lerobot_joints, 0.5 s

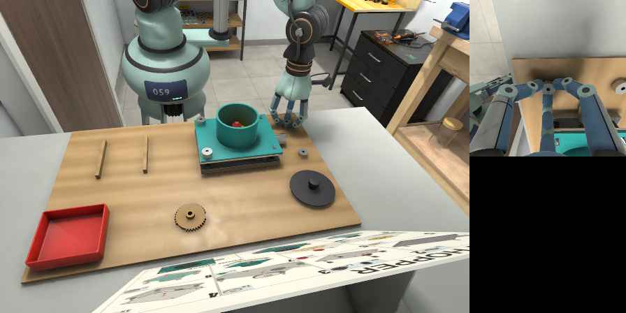R joints -43 34 102 -8 38 77, 354 348 25, 0 1 -100, 89 -46 0, 17, tips 0 -16 146, 16 9 146, -14 8 146. Torso joints 273. Base. Camera 915 94 470, -69 14 -71, 15 99 5
{"j1.pos": -42.8, "j2.pos": 33.5, "j3.pos": 101.9, "j4.pos": -8.5, "j5.pos": 38.4, "j6.pos": 76.6, "grip.pos": 12, "thumb_x.pos": 0.0, "thumb_y.pos": -16.3, "thumb_z.pos": 146.2, "index_x.pos": 15.6, "index_y.pos": 8.7, "index_z.pos": 146.4, "middle_x.pos": -13.9, "middle_y.pos": 7.7, "middle_z.pos": 146.3, "t1.pos": 272.6, "forward.pos": 0.0, "left.pos": 0.0, "turn_left.pos": 0.0}

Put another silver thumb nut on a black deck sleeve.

{"j1.pos": -43.0, "j2.pos": 32.0, "j3.pos": 101.8, "j4.pos": -8.2, "j5.pos": 39.9, "j6.pos": 75.9, "grip.pos": 2, "thumb_x.pos": 0.0, "thumb_y.pos": -6.2, "thumb_z.pos": 140.8, "index_x.pos": 2.2, "index_y.pos": 1.3, "index_z.pos": 139.4, "middle_x.pos": -0.4, "middle_y.pos": 0.4, "middle_z.pos": 139.0, "t1.pos": 272.6, "forward.pos": 0.0, "left.pos": 0.0, "turn_left.pos": 0.0}
